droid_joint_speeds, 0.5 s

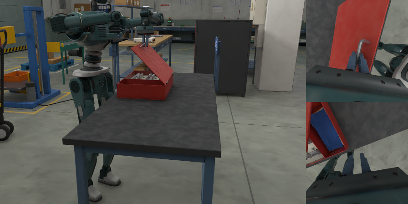R joints 100 65 -88 122 -80 98 -131, 370 -260 286, 0 -1 -100, 16 -99 1, 20. L joints 100 40 -84 122 97 -81 11, 382 69 312, 14 -25 -96, -95 -31 -6, 10. Torso joints 501. Base. Camera 1368 -1665 503, -45 85 -28, 88 47 1

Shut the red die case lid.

[0.00, 0.00, 0.00, 0.00, 0.00, 0.00, 0.00, 0.82, -0.02, -0.01, -0.01, 0.05, -0.03, 0.02, 0.06, 0.94, 0.000, 0.000, 0.000, 0.000]
